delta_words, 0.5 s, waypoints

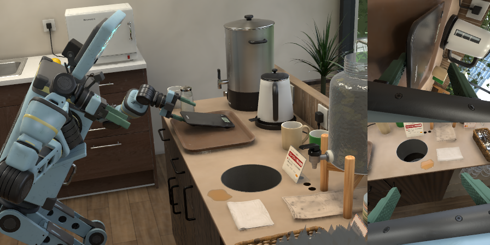R -221 521 1436, 80 59 6, 18 -15 -97, 110. L -30 740 2087, 90 44 -6, 44 -90 2, 72. Camera 1665, -3 35 94, 100 8 0

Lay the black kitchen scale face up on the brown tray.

R right 0 L left 12 down 10 near 2 tipaway 4 cw 1 tipleft 9 open 18
